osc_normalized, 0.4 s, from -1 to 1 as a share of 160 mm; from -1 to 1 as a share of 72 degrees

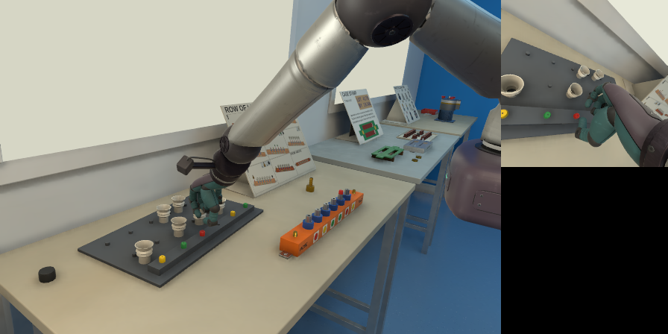R 606 153 54, 0 0 -100, 93 -38 0, 12, tips 17 28 106, 17 66 108, 7 43 74, -10 40 66, -21 39 60. Base. Camera 129 728 418, 51 -81 -29, -84 -55 6

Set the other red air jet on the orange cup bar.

[-0.001, -0.005, -0.093, 0.000, 0.000, 0.000, 0.76, 0.000, 0.000, 0.000, 0.000, 0.000, 0.000, 0.000, 0.000, 0.000, 0.000, 0.000, 0.000, 0.000, 0.000, 0.000, 0.000, 0.000, 0.000]
